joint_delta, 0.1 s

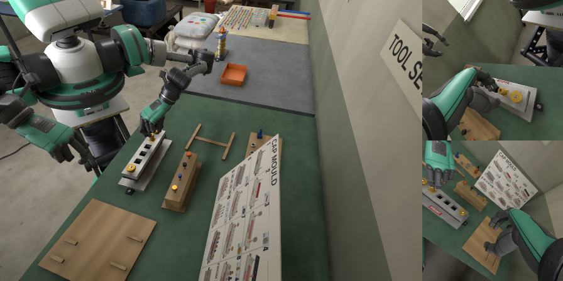R joints 133 66 -104 123 103 -61 14, 436 -133 235, 0 1 -100, 71 70 0, 39, tips 14 20 124, 24 74 125, 6 74 125, -10 40 66, -22 39 60. L joints 57 68 -43 130 108 -75 -40, 344 132 123, 1 -3 -100, 9 100 -3, 25, tips 15 -27 124, 24 -67 126, 6 -67 126, -10 -39 64, -22 -40 58. Torso joints 231. Base. Camera 968 -104 702, -56 46 -70, 60 80 4

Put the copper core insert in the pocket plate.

R500499500499500500500501t500500500i500501500r500500500l500500500 L511500512433495492506505t500504500i500496500m500496500r500499502l500500500 B500500500
